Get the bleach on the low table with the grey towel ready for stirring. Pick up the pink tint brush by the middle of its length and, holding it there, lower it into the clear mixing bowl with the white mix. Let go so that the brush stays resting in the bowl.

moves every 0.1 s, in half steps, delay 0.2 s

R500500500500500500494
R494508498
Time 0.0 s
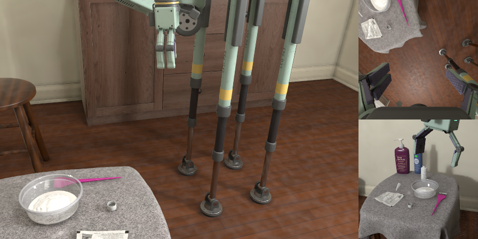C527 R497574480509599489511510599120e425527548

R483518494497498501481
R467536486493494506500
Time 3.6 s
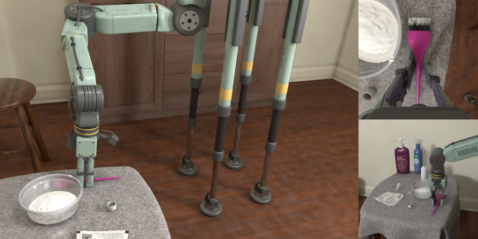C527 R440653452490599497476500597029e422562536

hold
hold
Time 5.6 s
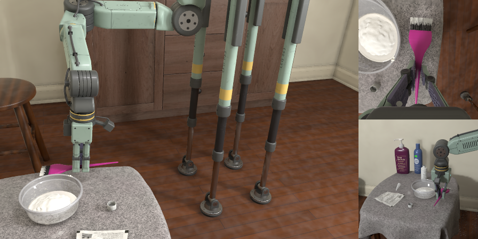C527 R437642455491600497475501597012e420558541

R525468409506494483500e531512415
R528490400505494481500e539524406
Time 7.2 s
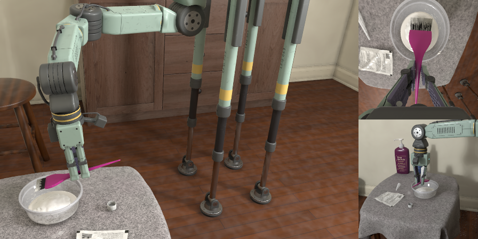C527 R444630428509600502470501596012e431558517

hold
hold
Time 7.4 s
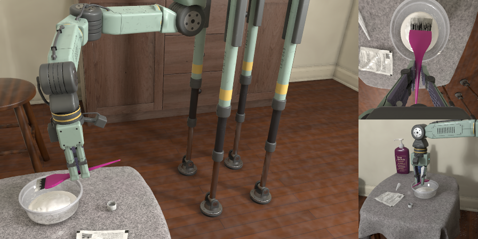C527 R444630428509600502470500596012e431558517

hold
hold
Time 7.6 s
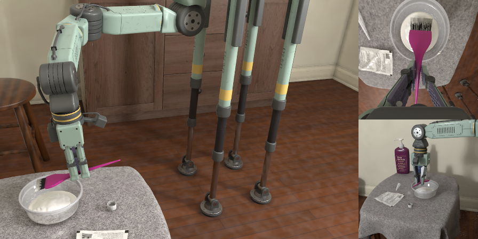C527 R444630428509600502470501596012e431558517

hold
hold
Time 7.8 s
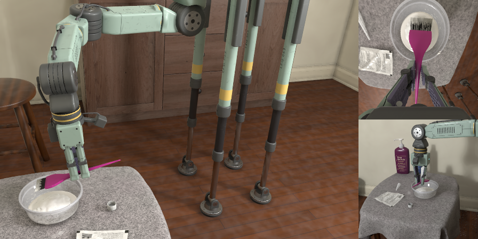C527 R444630428509600502470500596012e431558517

hold
hold
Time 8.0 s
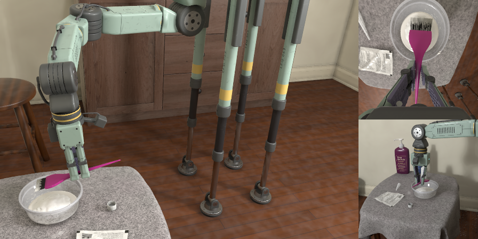C527 R444630428509600502470500596012e431558517

hold
hold
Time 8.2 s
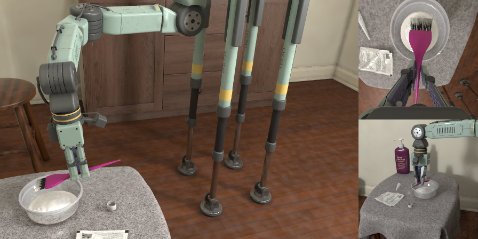C527 R444630428509600502470500596012e431558517

hold
hold
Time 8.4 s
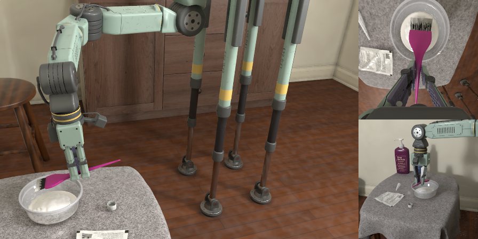C527 R444630428509600502470500596012e431558517

hold
hold
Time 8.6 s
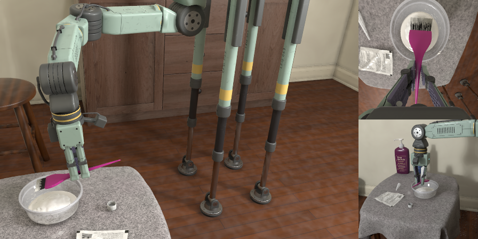C527 R444630428509600502470500596012e431558517

hold
hold
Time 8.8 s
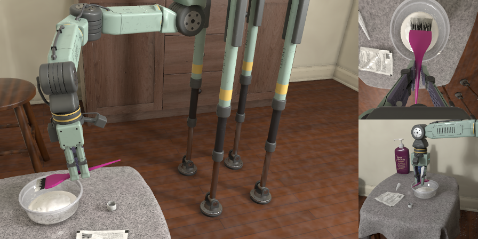C527 R444630428509600502470500596012e431558517

hold
hold
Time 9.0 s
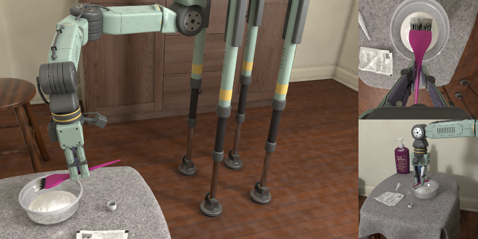C527 R444630428509600502470500596012e431558517

hold
hold
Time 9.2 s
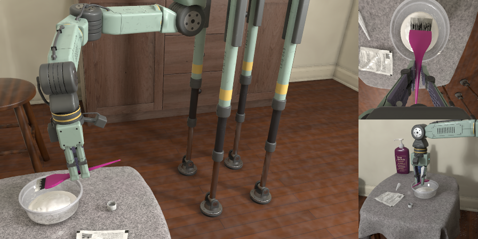C527 R444630428509600502470500596012e431558517

hold
hold
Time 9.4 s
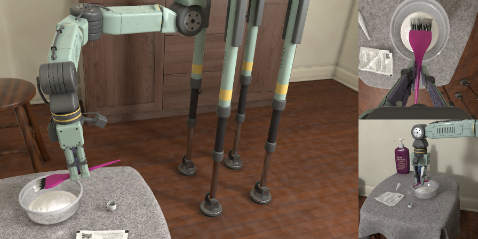C527 R444630428509600502470500596012e431558517

hold
hold
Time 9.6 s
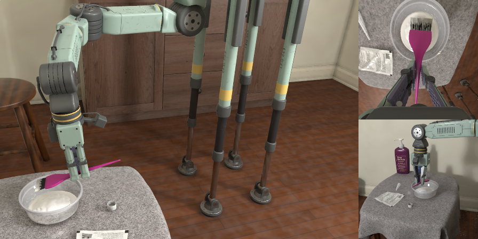C527 R444630428509600502470500596012e431558517

hold
hold
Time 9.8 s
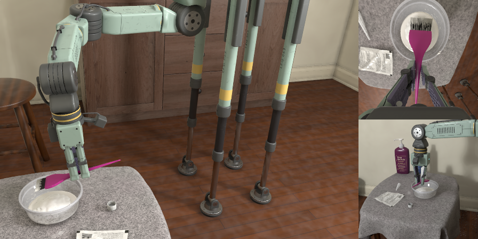C527 R444630428509600502470500596012e431558517

R494512498503500492500
R491524497504500484500
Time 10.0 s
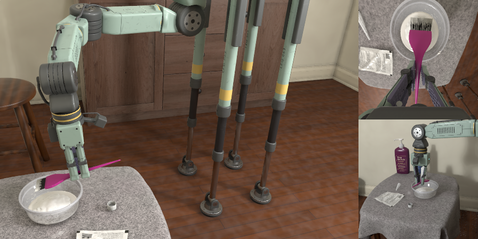C527 R444630428509600502470500596012e431558517

R486538497506500477500
R486542497505500474500
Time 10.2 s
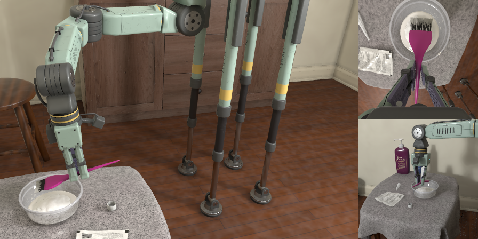C527 R443631428512599503471500596012e432559516

R491538497504500482500
R496526499
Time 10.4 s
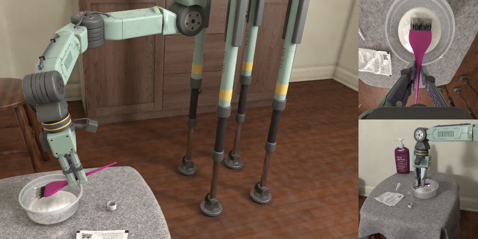C527 R442635428521598506471501596012e433564515

R500512500500500500500
hold
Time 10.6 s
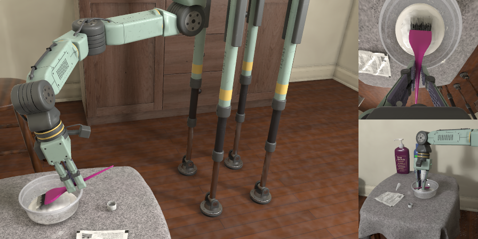C527 R441639428527596507471501596012e434568513

R498500499
hold
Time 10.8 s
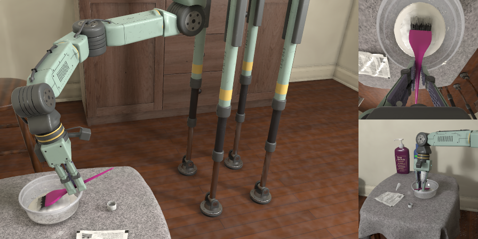C527 R441640428526596507471501596012e435569513

hold
hold
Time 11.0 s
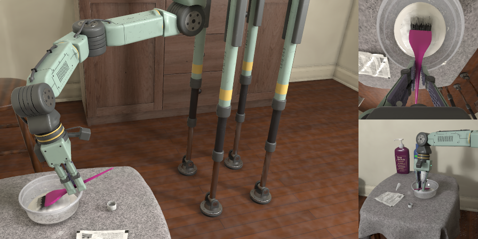C527 R441640428526596507471502596012e434569513

R500500500501500498514
hold
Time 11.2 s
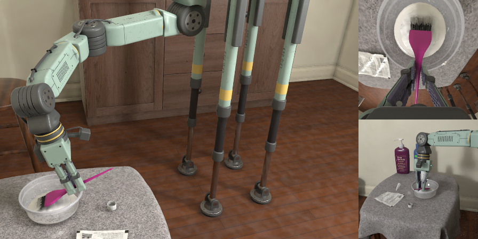C527 R441640428526596507471502596012e435569513

R500500500500500500500
hold
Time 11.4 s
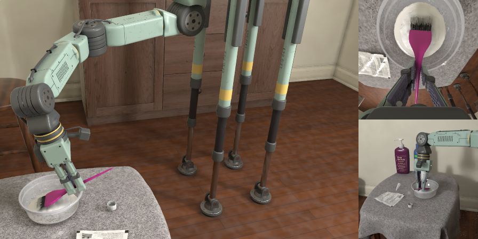C527 R441640428527596507471502596012e435569513

R500500500
hold
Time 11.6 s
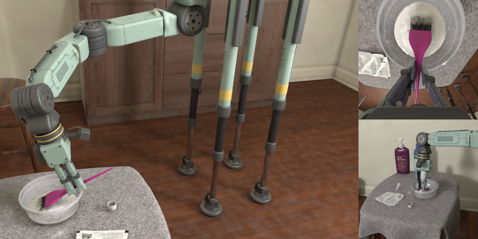C527 R441640428527596507471502596012e435569512

hold
hold
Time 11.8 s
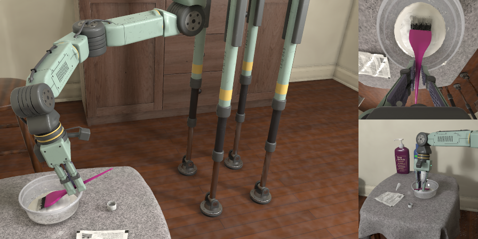C527 R441640428527596507471502596017e435569513

hold
hold
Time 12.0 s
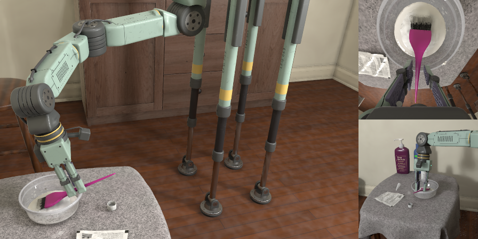C527 R441640428527596507471502596026e435569513

R500494500
R498480499497500503500e493480508
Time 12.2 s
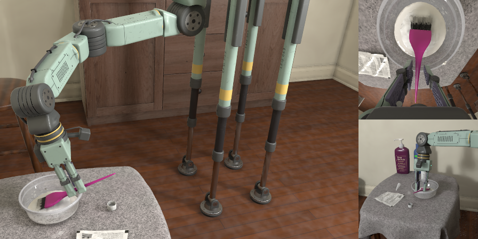C527 R441640428527596507471502596026e435569513

R496464499490500509503
R494450498483502517500
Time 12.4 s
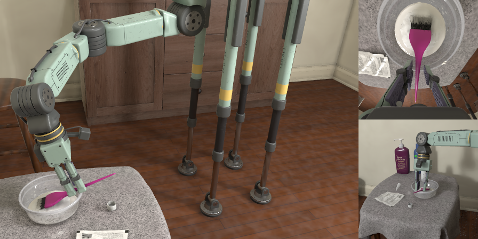C527 R441639428527596507471502596026e435569513

R496448499479502522506
R497448497477502523500
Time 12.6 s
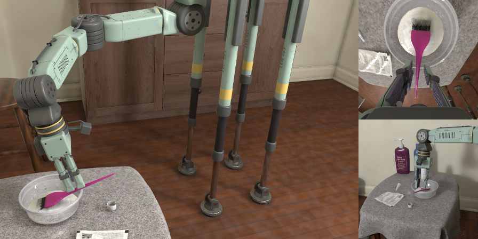C527 R440635427522597502471504595029e433566515

R499452497474502525505e475454546
R499456497474502525500e479452546
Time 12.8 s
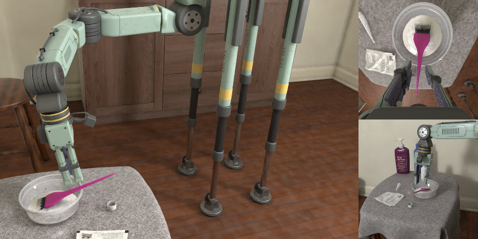C527 R440629427514599494471510595033e430562519

R500456500473502526506e484454539
R501456498476502525500e489454536
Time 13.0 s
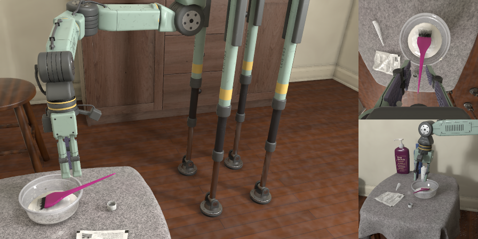C527 R440625427505599485470516594037e427557524

R501460498477502523504
R498466499480502520500
